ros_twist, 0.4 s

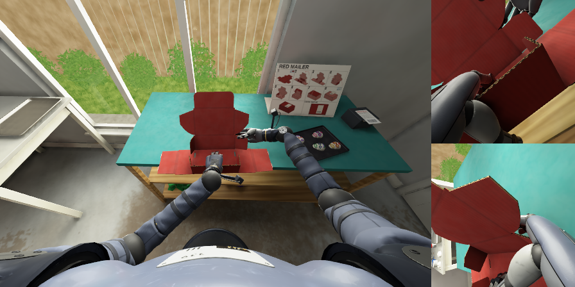R 589 -96 905, -19 98 -5, 76 12 -64, 96, tips 15 -21 118, 21 115 119, 3 115 121, -13 115 117, -28 115 95. L 464 -13 806, 22 -2 -97, -97 9 -22, 83, tips 15 2 124, 21 -96 125, 4 -96 125, -12 -96 122, -28 -97 106. Base. Head 0 53. Camera 120 0 1449, 61 0 -79, 0 -100 0

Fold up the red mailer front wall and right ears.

right_twist: {linear: {x: -0.091, y: -0.017, z: -0.029}, angular: {x: 0.09, y: -0.67, z: 0.41}}
right_gripper: {position: 0.096}
right_thumb: {thumb_x: -0.003, thumb_y: -0.021, thumb_z: -0.014}
right_index: {index_x: -0.002, index_y: 0.032, index_z: -0.028}
right_middle: {middle_x: 0.000, middle_y: 0.021, middle_z: -0.016}
right_ring: {ring_x: 0.000, ring_y: 0.019, ring_z: -0.016}
right_little: {little_x: -0.006, little_y: 0.025, little_z: -0.030}
left_twist: {linear: {x: 0.000, y: 0.000, z: 0.000}, angular: {x: 0.00, y: 0.00, z: 0.00}}
left_gripper: {position: 0.080}
left_thumb: {thumb_x: -0.003, thumb_y: -0.001, thumb_z: 0.000}
left_index: {index_x: 0.000, index_y: 0.000, index_z: 0.000}
left_middle: {middle_x: 0.000, middle_y: 0.000, middle_z: 0.000}
left_ring: {ring_x: 0.000, ring_y: 0.000, ring_z: 0.000}
left_little: {little_x: 0.000, little_y: 0.000, little_z: 0.000}
cmd_vel: {linear: {x: 0.000, y: 0.000}, angular: {z: 0.000}}
head: {pan: 0.00, tilt: 0.00}
